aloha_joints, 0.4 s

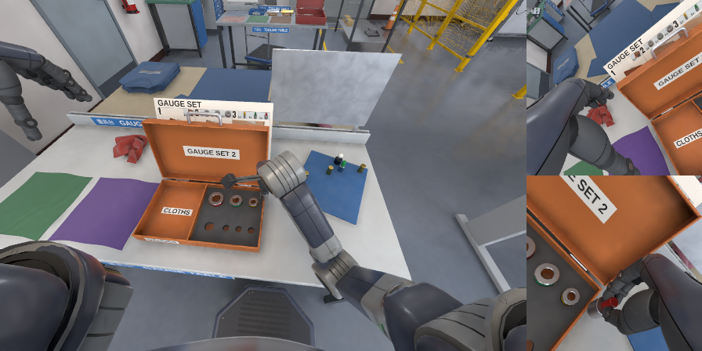R joints -22 32 -23 110 -8 -108 28, 423 32 136, 0 -1 -100, 97 22 0, 6, tips 15 35 124, 24 56 126, 7 56 125, -10 43 56, -22 42 51. L joints 89 99 -38 98 99 -104 15, 368 399 413, 0 0 -100, -100 0 0, 96, tips 15 12 123, 21 -106 124, 4 -106 125, -13 -107 122, -28 -104 102. Torso joints 552. Base. Head 5 52. Camera 108 9 606, 61 5 -79, 9 -100 0
[1.558, 1.721, -0.665, 1.704, 1.720, -1.807, 0.267, 1.00, 0.015, 0.012, 0.123, 0.021, -0.106, 0.124, 0.004, -0.106, 0.125, -0.013, -0.107, 0.122, -0.028, -0.104, 0.102, -0.388, 0.551, -0.395, 1.926, -0.132, -1.883, 0.482, 0.06, 0.015, 0.035, 0.124, 0.024, 0.056, 0.126, 0.007, 0.056, 0.125, -0.010, 0.043, 0.056, -0.022, 0.042, 0.051, 0.552, 0.000, 0.000, 0.000, 0.088, 0.908]

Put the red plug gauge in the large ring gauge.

[1.558, 1.721, -0.664, 1.705, 1.721, -1.807, 0.268, 1.00, 0.015, 0.012, 0.123, 0.021, -0.106, 0.124, 0.004, -0.106, 0.125, -0.013, -0.107, 0.122, -0.028, -0.104, 0.102, -0.539, 0.648, -0.433, 1.734, -0.140, -1.812, 0.606, 0.00, 0.018, 0.052, 0.118, 0.021, 0.046, 0.122, 0.006, 0.048, 0.121, -0.010, 0.044, 0.055, -0.021, 0.041, 0.052, 0.552, 0.000, 0.000, 0.000, 0.088, 0.908]
